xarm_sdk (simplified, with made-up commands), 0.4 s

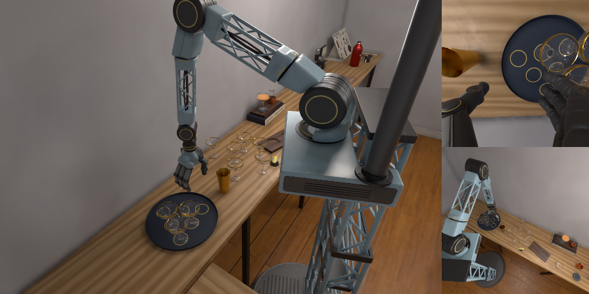R 576 -116 183, 0 0 -100, 49 87 0, 108, tips 0 -66 176, 30 64 178, 0 64 178, -30 64 178. Camera 172 817 1072, 22 -79 -58, -97 -24 -5
arm.set_servo_cartesian([575.8, -116.0, 183.1, 179.9, -0.3, 150.7])
arm.set_gripper_position(600)
arm.move_thumb(0.0, -66.4, 175.8)
arm.move_index(30.3, 64.1, 177.9)
arm.move_middle(0.0, 64.5, 178.1)
arm.move_ring(-30.3, 64.1, 178.1)

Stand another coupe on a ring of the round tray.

arm.set_servo_cartesian([521.8, -211.4, 185.1, 180.2, -0.5, 148.4])
arm.set_gripper_position(601)
arm.move_thumb(0.0, -66.6, 175.8)
arm.move_index(30.3, 63.8, 177.8)
arm.move_middle(0.0, 63.6, 178.2)
arm.move_ring(-30.3, 63.7, 177.9)
